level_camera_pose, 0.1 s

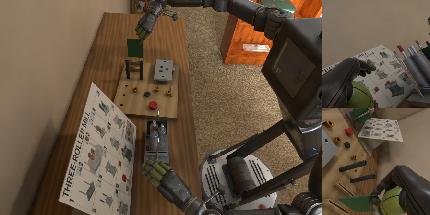R -69 663 1038, -49 87 -9, -12 -18 -98, 0, tips 15 39 124, 17 51 125, 7 44 67, -10 40 59, -21 40 54. L 29 732 360, -54 60 59, 48 80 -36, 96, tips 15 12 123, 21 -106 124, 4 -106 125, -13 -107 122, -28 -104 102. Base. Camera 839, 4 74 67, 100 -5 0
R483666509451587491488482402000t500500500i500500500m500500500r500500500l500500500 L507683340446560559548580464096t500500500i500500500m500500500r500500500l500500500 B500500500

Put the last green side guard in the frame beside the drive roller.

R484654504451586491488483402000t503522491i505477488m500500498r500501498l500501498
